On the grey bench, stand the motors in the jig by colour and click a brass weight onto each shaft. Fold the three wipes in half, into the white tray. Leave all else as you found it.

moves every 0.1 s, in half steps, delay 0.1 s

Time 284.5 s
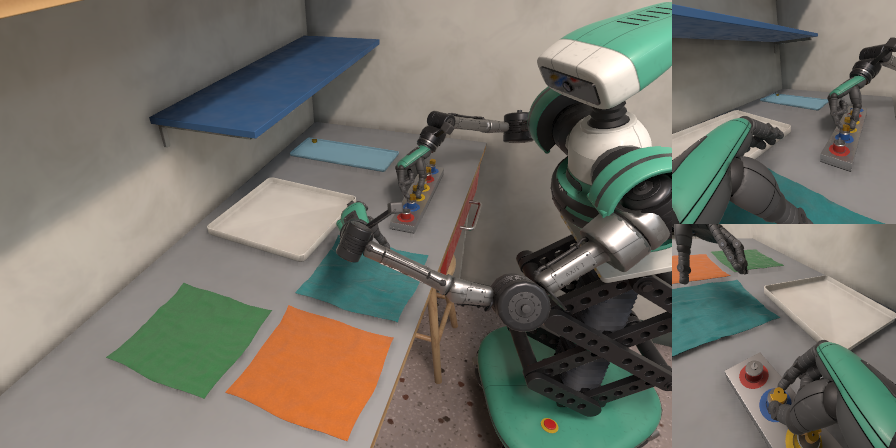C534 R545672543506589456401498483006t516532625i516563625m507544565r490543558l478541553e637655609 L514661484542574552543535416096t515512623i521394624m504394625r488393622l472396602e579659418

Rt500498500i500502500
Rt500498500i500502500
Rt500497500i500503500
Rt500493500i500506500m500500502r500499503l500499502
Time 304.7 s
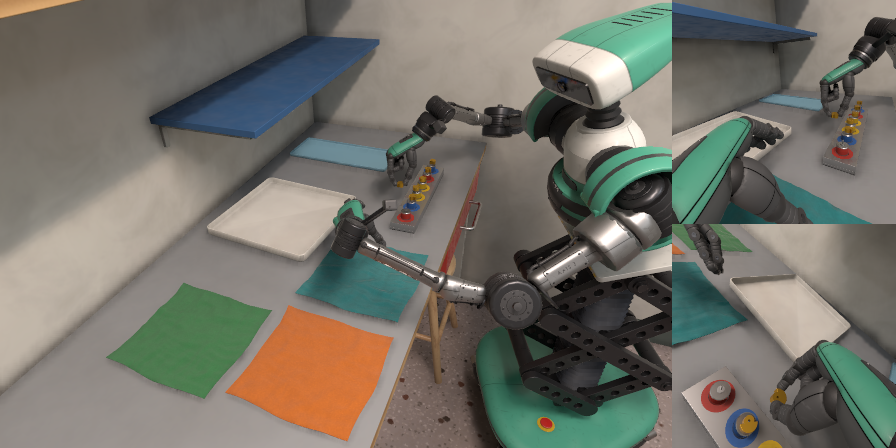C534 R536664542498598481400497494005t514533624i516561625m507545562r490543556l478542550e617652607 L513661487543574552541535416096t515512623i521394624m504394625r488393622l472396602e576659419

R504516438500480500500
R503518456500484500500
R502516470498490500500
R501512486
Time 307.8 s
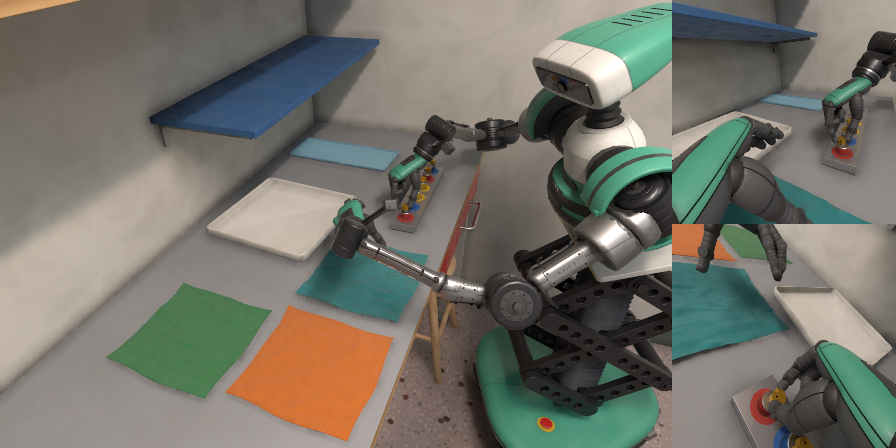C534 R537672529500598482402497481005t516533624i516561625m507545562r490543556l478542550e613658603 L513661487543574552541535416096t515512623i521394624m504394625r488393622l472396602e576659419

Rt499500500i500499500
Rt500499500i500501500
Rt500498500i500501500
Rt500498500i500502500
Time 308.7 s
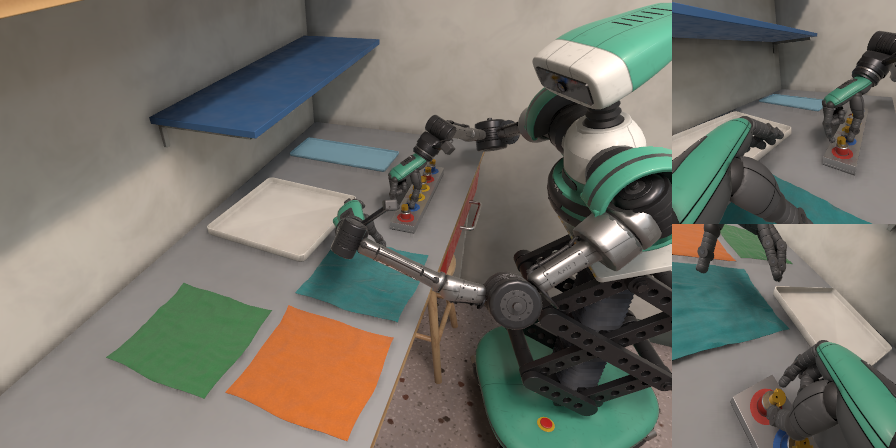C534 R537672529500598482402497481017t516524624i516569625m507544566r490540559l478541553e613658603 L513661487543574552541535416096t515512623i521394624m504394625r488393622l472396602e576659419

Rm500500506l501498503
Rm500499505r500500502l501499503
Rr500500502
Ri499500500r500500502l500500502
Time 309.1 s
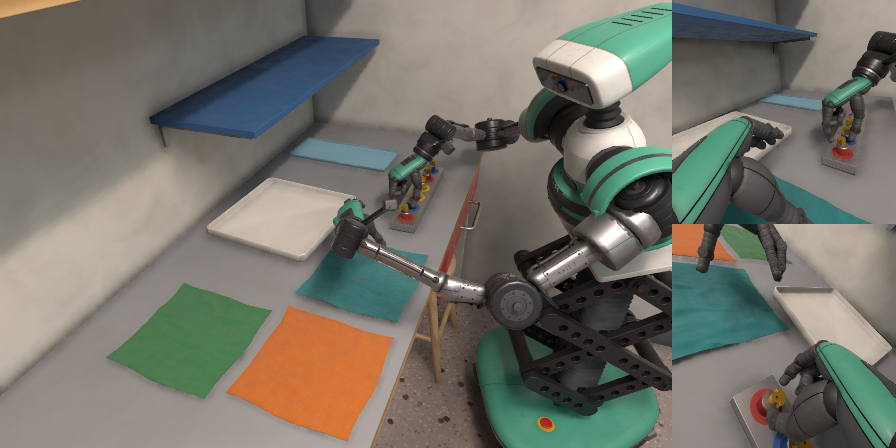C534 R537672529500598482402497481019t515523624i516570625m507544573r490540563l479539558e613658603 L513661487543574552541535416096t515512623i521394624m504394625r488393622l472396602e576659419

Rr500500502
R502498500502498500500l500500501
R502494498504498500500
R500488498508498501500
R500480498512496501500
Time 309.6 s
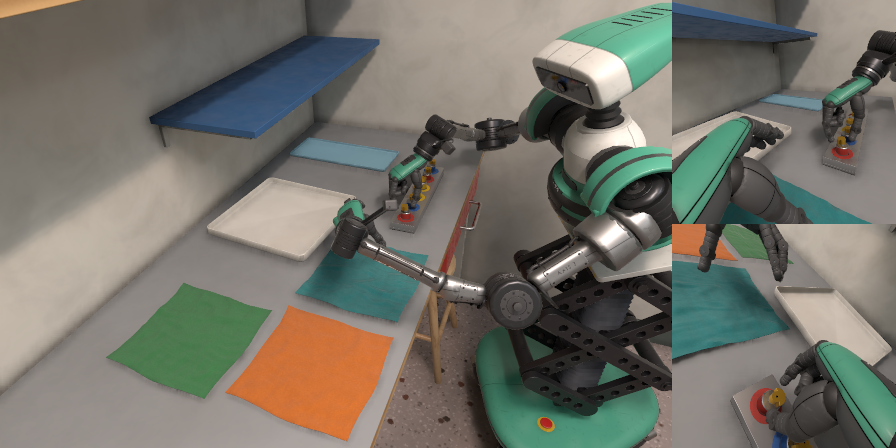C534 R537671528500599483402497480019t515523624i515570625m507543574r490540566l479539559e612657602 L513661487543574552541535416096t515512623i521394624m504394625r488393622l472396602e576659419

R500474498518492501500
R500472498520492501500
R500472496518494501500
R500480498512496499500e474484494
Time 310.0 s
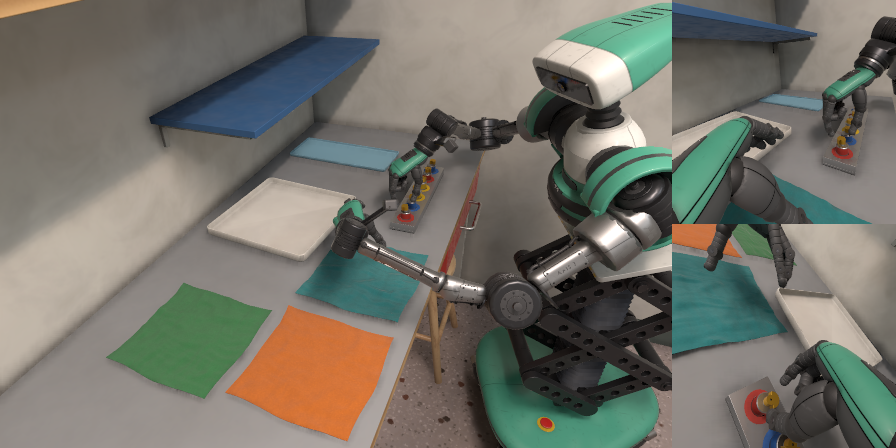C534 R537666528500600495403499475019t515523624i515570625m507543574r490540566l479539559e605655600 L513661487543574552541535416096t515512623i521394624m504394625r488393622l472396602e576659419

R500486500508496499500
hold
hold
hold
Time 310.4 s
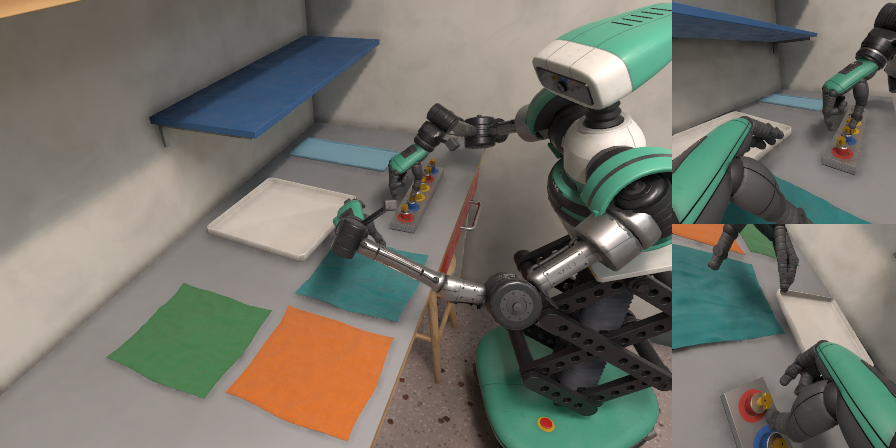C534 R537664529500600500404500473019t515523624i515570625m507543574r490540566l479539559e603653599 L513661487543574552541535416096t515512623i521394624m504394625r488393622l472396602e576659419

Ri500501500
Rt515506500i500511500m499500505r500500502
Rt539524493i502535496m498510532r500500517l500499504
Rt550545478i506557484m496553551r497527548l497508529
Rt537559462i509554477m497597530r492578546l487542544
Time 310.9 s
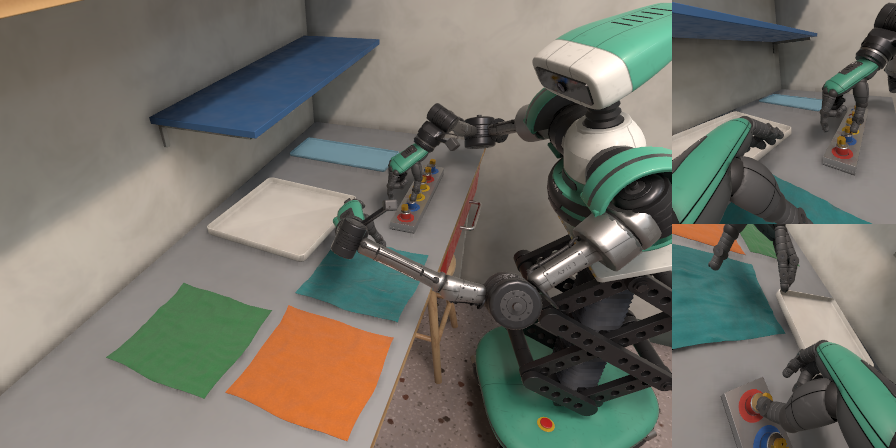C534 R537664528500600500404500473021t553543619i516604622m505554608r490541587l480538568e603653599 L513661487543574552541535416096t515512623i521394624m504394625r488393622l472396602e576659419

Rt503561455i509537477m500598496r493598516l478576525
Rt488541468i507516487m502561477l481571501
Rt489517487i503505496m502512492l492537489
Rt499499502i498493507m500492505r500508493l499509493
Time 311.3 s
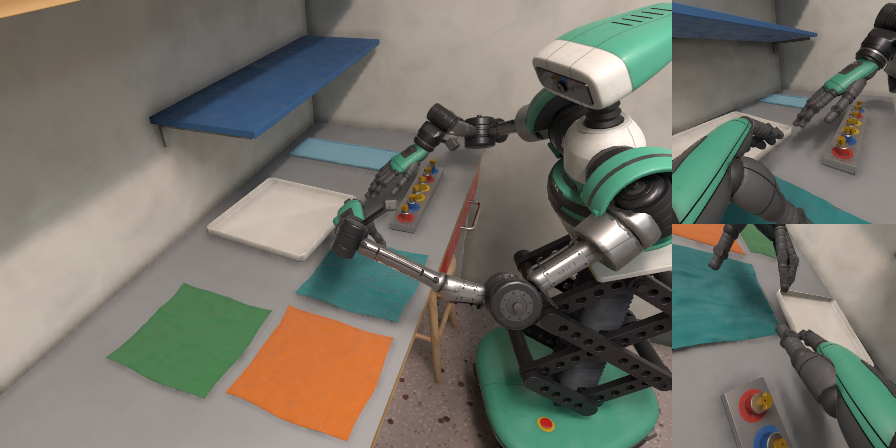C534 R537664528500600500404500473028t559602575i526641600m504650606r483637604l458614593e603653599 L513661487543574552541535416096t515512623i521394624m504394625r488393622l472396602e576659419

Rt498485511i491463524m499455520r501481512l500496503
Rt488472513i491430527m500414500r504434514l506466511
Rt475460507i495418514m502410464r507406482l516432494
Rt468457495i499445502m502442454r506427453l518434468
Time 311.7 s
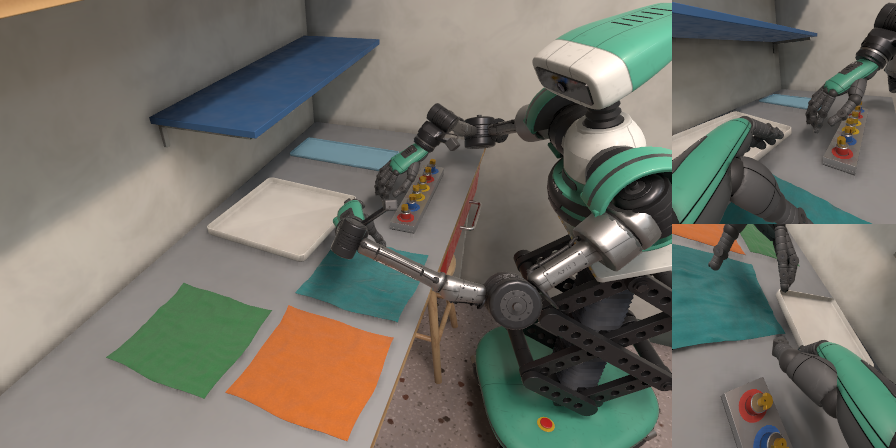C534 R537664528500600500404500473000t547577589i516576629m504562611r486573616l470579604e603653599 L513661487543574552541535416096t515512623i521394624m504394625r488393622l472396602e576659419

Ri501477497r504467453l506460458
Rt485483494i500495499l505490471
Rt494493499i500497499m500499494r500499493
Rt497497498i500495499m500500494r500500496l502500496
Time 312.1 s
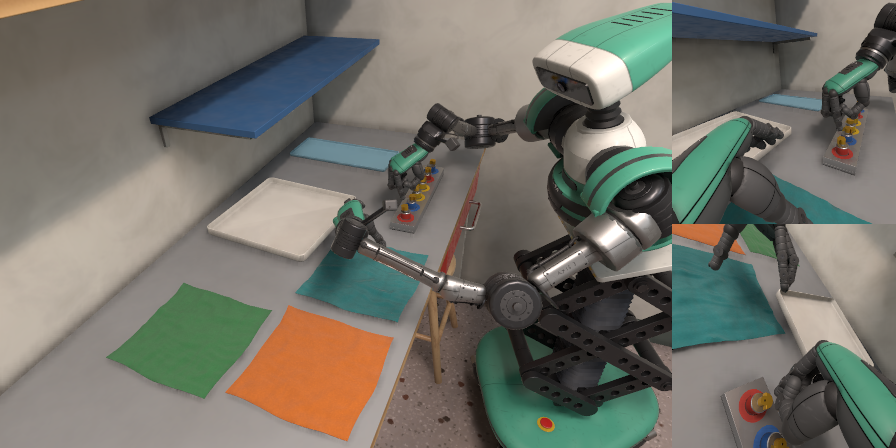C534 R537664528500600500404500473000t522546581i517552626m506544579r490540569l477539561e603653599 L513661487543574552541535416096t515512623i521394624m504394625r488393622l472396602e576659419

Rr500500497
Ri500498499r500500498
Ri500499500
hold
hold
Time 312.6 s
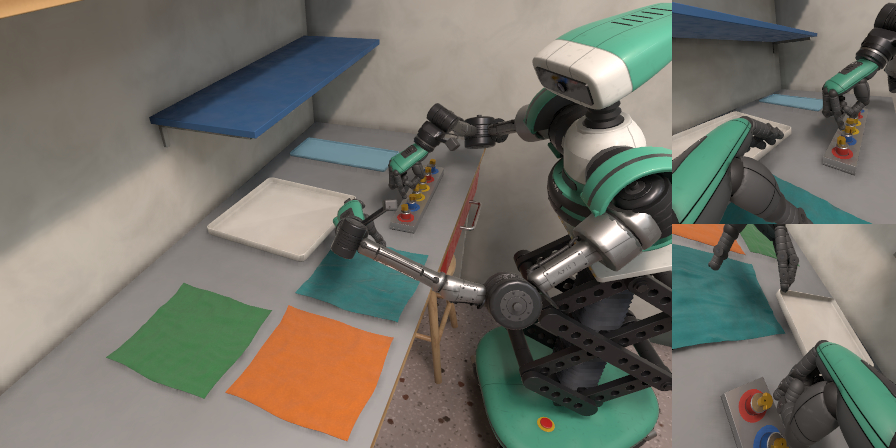C534 R537664528500600500404500473000t521544580i517548625m506544574r490540566l478539559e603653599 L513661487543574552541535416096t515512623i521394624m504394625r488393622l472396602e576659419

R502500500498498504500
R504502500494494506500
R504506500491490511500
R504508502487488515500
